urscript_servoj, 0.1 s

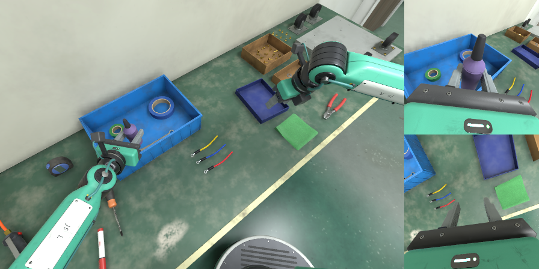R joints 98 2 -85 82 -94 82 -127, 590 167 245, 22 21 -95, 49 -87 -8, 53. L joints 67 118 -89 121 -36 0 -56, 451 610 191, 92 -4 -38, -5 -100 -1, 38. Torso joints 565. Camera 138 351 771, 50 6 -86, 13 -99 0
servoj([1.7087, 0.0273, -1.4802, 1.4336, -1.6344, 1.4296, -2.2243]) # right
rq_move(133) # right
servoj([1.1648, 2.0622, -1.5499, 2.1049, -0.6206, -0.0036, -0.9687]) # left
rq_move(167) # left
set_torso([0.565])

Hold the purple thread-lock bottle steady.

servoj([1.7032, 0.0048, -1.4810, 1.4440, -1.6666, 1.3873, -2.2586]) # right
rq_move(152) # right
servoj([1.0001, 2.0128, -1.4215, 2.1790, -0.6024, -0.0931, -0.9618]) # left
rq_move(193) # left
